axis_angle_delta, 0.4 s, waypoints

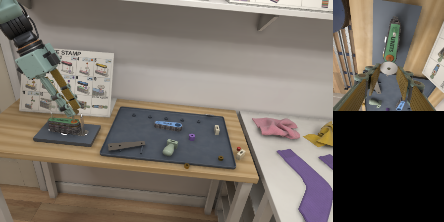R 698 -13 136, -1 -46 -89, 100 0 0, 45. Base. Camera -104 -395 644, 86 1 -52, 6 -100 8

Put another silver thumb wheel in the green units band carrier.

position: 0.0 0.0 -1.0; rotation: 0.66 -0.14 0.74 0.8; gripper: 3.6
base: 0.0 -0.1 0.0
